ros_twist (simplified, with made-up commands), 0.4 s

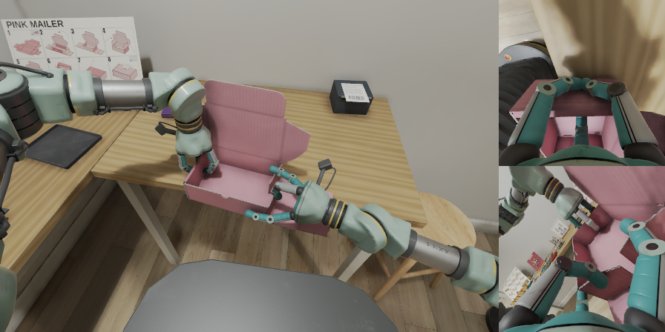R 445 30 891, 35 94 -3, 15 -9 -98, 99, tips 0 27 100, 64 30 147, -63 38 149. L 523 209 830, 1 0 -100, 95 31 1, 4, tips 0 6 144, 6 -3 143, -14 -9 143. Base. Head 8 48. Camera 100 12 1339, 66 9 -75, 14 -99 0

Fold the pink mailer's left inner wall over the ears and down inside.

right_twist: {linear: {x: 0.000, y: 0.000, z: 0.000}, angular: {x: 0.00, y: 0.00, z: 0.00}}
right_gripper: {position: 0.106}
right_thumb: {thumb_x: 0.000, thumb_y: -0.002, thumb_z: -0.006}
right_index: {index_x: 0.017, index_y: 0.009, index_z: -0.008}
right_middle: {middle_x: -0.005, middle_y: 0.000, middle_z: -0.008}
left_twist: {linear: {x: 0.000, y: 0.000, z: 0.000}, angular: {x: 0.00, y: 0.00, z: 0.00}}
left_gripper: {position: 0.000}
left_thumb: {thumb_x: 0.000, thumb_y: 0.000, thumb_z: 0.000}
left_index: {index_x: 0.000, index_y: 0.000, index_z: 0.000}
left_middle: {middle_x: 0.000, middle_y: 0.000, middle_z: 0.000}
cmd_vel: {linear: {x: 0.000, y: 0.000}, angular: {z: 0.000}}
head: {pan: 0.00, tilt: 0.00}
